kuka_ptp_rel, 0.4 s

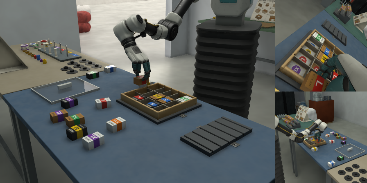R joints 39 15 70 48 -95 -64, 566 -254 90, 0 0 -100, 40 92 0, 33, tips 15 22 124, 24 70 126, 7 70 125, -10 42 56, -22 42 51. Torso joints 421. Base. Camera 1616 297 499, -81 -44 -38, -47 88 -2

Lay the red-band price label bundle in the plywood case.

PTP_REL {A1 6.06, A2 -7.84, A3 -10.83, A4 -7.92, A5 5.66, A6 -1.53}
GRIP(18.7)
